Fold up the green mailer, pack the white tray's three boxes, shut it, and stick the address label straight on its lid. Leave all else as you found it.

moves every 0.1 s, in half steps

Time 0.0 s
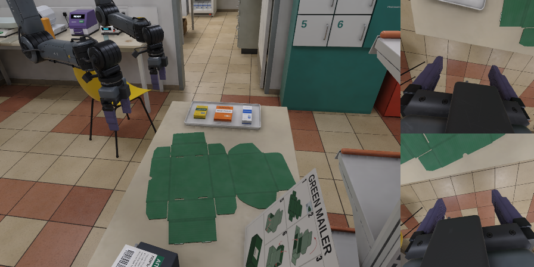C535 R430616440500600500484500401094e354569490 L447629537500600500484500401094e384567601

hold
B503498495
B510492481
B519483463
B527476449
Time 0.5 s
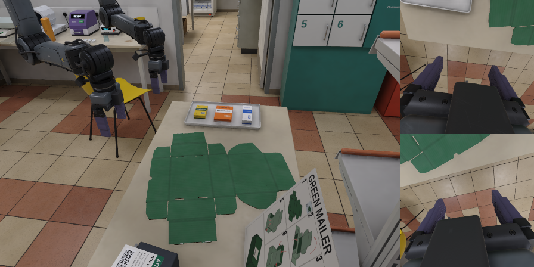C535 R425617429500600500477500403094e354569486 L450630524500600500477500403094e390567595

B531473441
B531473440
B528475445
B522480456
B514490472
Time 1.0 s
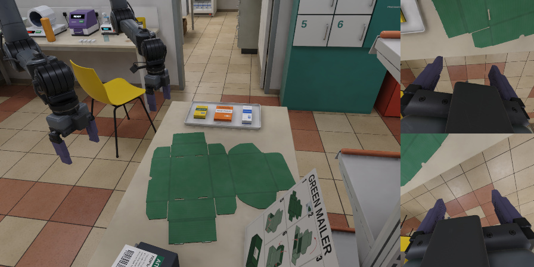C535 R410616400500600500458500409094e352569470 L454629488500600500458500409094e410567569

B505498489
hold
hold
hold
hold
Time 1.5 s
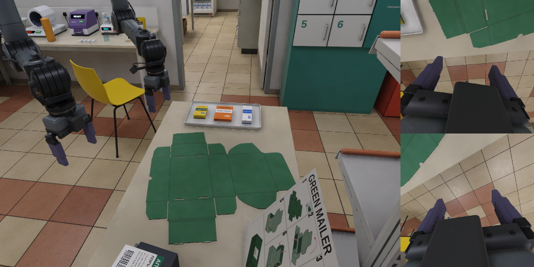C535 R410616400500600500457500410094e352569469 L454629488500600500457500410094e411567567

hold
hold
hold
R506498499
R517494497497498498500
R533488495494494495500
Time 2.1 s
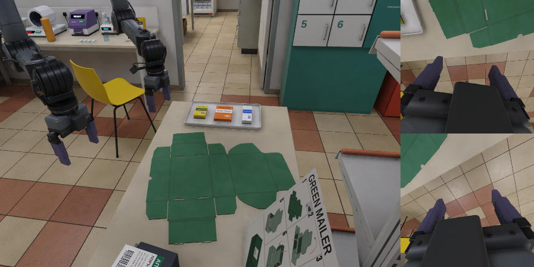C535 R412615400501600498458499409094e352569469 L454629488500600500457500410094e411567567

R552484493492492494500
R567476492489492495500
R582468492486490492500
R595462494484486488500
R607456498482484487500
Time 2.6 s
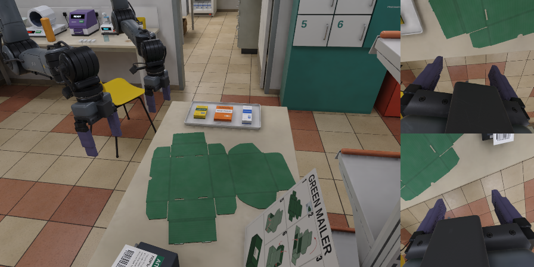C535 R434607397510599486468490406094e358568461 L454630488500600500457500410094e411567567

R615448501481482486500
R620442508479482485500
R624440515477480484500
R624438523476478482500
R621438528476476482500e543472447
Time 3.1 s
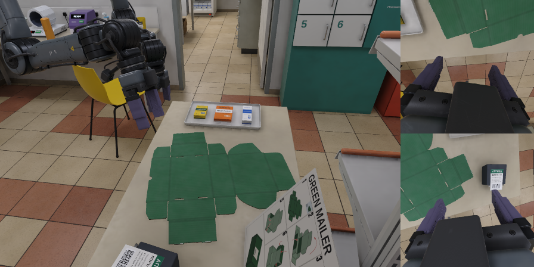C535 R468591401527591468483472405094e368563448 L454630488500600500457500410094e411567567

R615440536476476482500e542466442
R605446539477474484500e542462442
R592456539479474485500e539458442
R578468536481476489500e536452442
R562480530480476493500e533448440
